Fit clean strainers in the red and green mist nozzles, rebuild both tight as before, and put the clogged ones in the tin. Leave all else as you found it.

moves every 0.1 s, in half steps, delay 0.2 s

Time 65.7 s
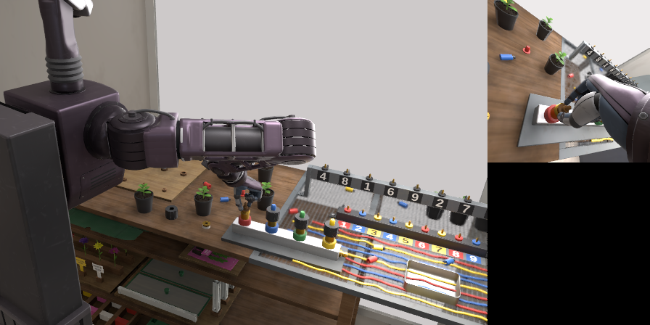C526 R509664514500600500575500566008t513524604i513554606m505536562r492534555l483532550e529586454

Rt501506498i501491498m500500497r500500497l500500498
Ri501493498
Rm500500497l500500498
Rt500505499i501493498m500500497r500500498l501500498
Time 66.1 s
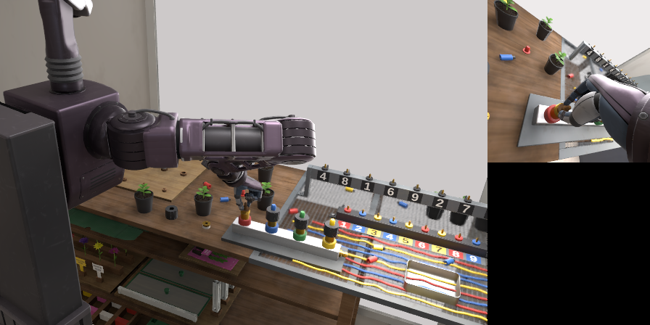C526 R509664514500600500575500566003t513527604i513550605m505536559r492534552l482533548e529586453

R496488499r499500498
R497470497m500500497r499500498l500500498
R504444499
R516422496m500501498r500501498e501454462
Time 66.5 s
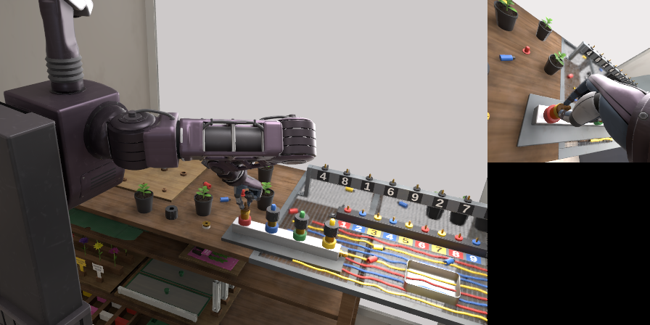C526 R509660514500600500575500566003t513527604i513550605m505537556r491534550l482533546e529585452

R540422491
R569436484t500506499i501493498l500501499
R592454481e498502405
R602468479e494520418
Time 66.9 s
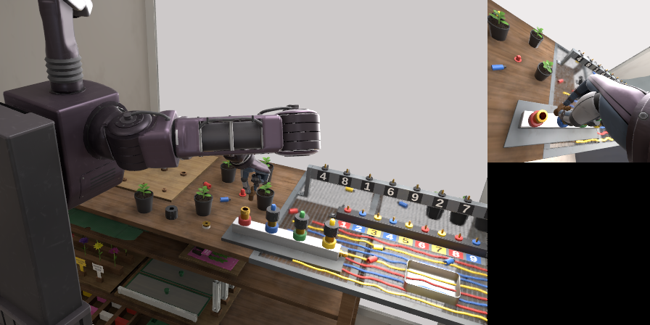C526 R517647512500600500575500566004t513527604i513549605m505537554r492535549l482533545e529577441

R607480479e492522431
R607486479t501507498i501493498r500501499l500501499
R607490479
R606494478
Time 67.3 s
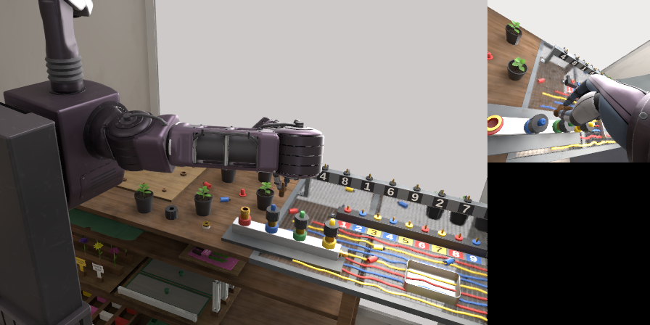C526 R539642508499600500575500566003t513528604i513549605m505537554r492535548l482534544e527580426

R603498478
R602502479
R588506482
R566510487
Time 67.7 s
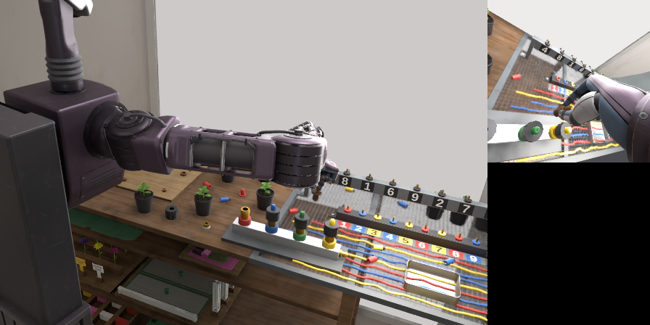C526 R561641503499600500575500566003t513528604i513549605m505537554r492536548l482535544e527581423

R538510493
R514504497
hold
hold
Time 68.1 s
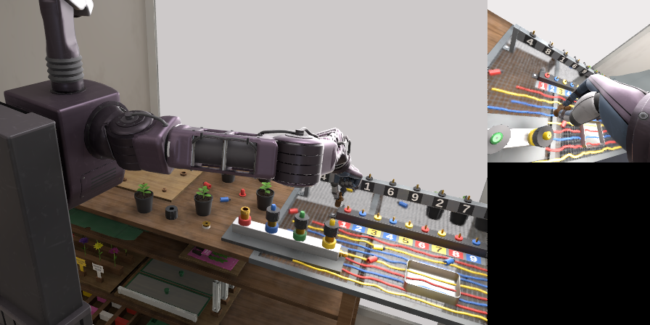C526 R571643501500600500575500566003t513528604i513549605m505537554r492536548l482535544e527582425

hold
B500499500
R497500500 B500494500
B501485500
B502475500
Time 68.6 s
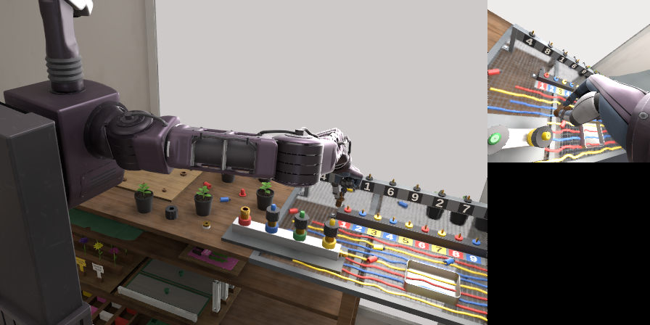C526 R571643500500600500575500566003t513528604i513549605m505537554r492536548l482535544e528582425

B502466500
B502458500
B503451500
B503446500
